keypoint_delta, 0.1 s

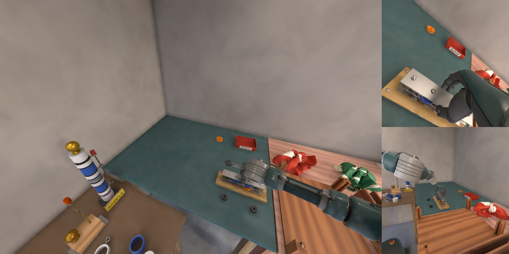R 270 598 395, 0 100 -1, 40 1 91, 36, tips 15 21 124, 24 71 125, 6 72 125, -9 40 63, -21 39 56. Base. Camera 1453, 0 57 82, 100 0 0

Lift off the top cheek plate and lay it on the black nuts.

R500498500506500514494500486t502528491i499485496m499485495r500500498l500501498 B500500500
